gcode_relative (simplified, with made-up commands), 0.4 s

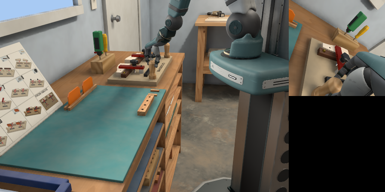R 291 -379 903, 2 -2 -100, 46 -89 3, 21, tips 15 23 125, 15 72 126, 7 45 69. Base. Camera 671 858 1284, -24 -89 -39, -96 27 -3

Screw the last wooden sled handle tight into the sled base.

G91 G1 X0.0 Y0.0 Z0.0 A0.0 B0.0 C0.0 S11.8
M100 (thumb) -20.8 10.3 -1.4
M100 (index) 19.1 -8.7 -0.4
